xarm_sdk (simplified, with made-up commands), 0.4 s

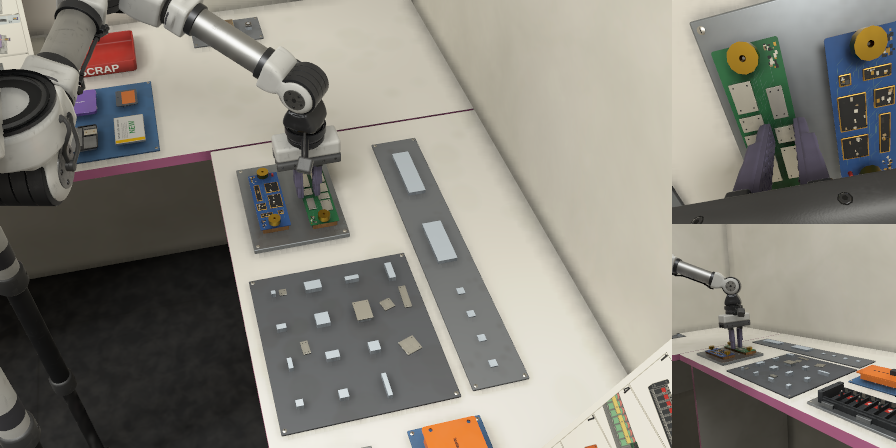R 658 125 31, 0 0 -100, -100 8 0, 19. Base. Camera 389 -861 1018, 21 65 -73, 95 -31 0
arm.set_servo_cartesian([658.3, 124.7, 30.8, -179.9, 0.0, -94.5])
arm.set_gripper_position(147)
base.move(0.0, 0.0, 0.0)

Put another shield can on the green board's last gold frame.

arm.set_servo_cartesian([658.4, 127.7, 35.3, -180.1, -0.1, -94.5])
arm.set_gripper_position(148)
